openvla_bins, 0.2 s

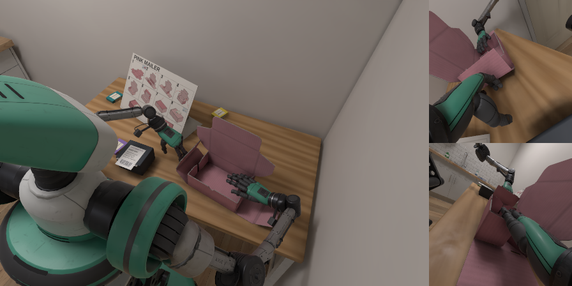R 109 232 1048, -50 42 75, -62 -78 2, 29, tips 55 104 75, 27 143 97, 5 153 102, -18 145 97, -40 123 85. L -182 52 1129, -2 68 73, -89 -35 29, 69, tips 15 -5 125, 24 -89 126, 6 -90 126, -10 -40 66, -22 -39 60. Base. Camera 937, 6 -67 -74

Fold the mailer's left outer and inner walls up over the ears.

128 128 128 128 128 128 82 129 127 128 128 128 128 128 128 128 128 128 128 128 128 128 137 130 129 121 137 119 129 128 121 128 128 135 128 128 135 128 128 128 128 128 128 128 128 128 128
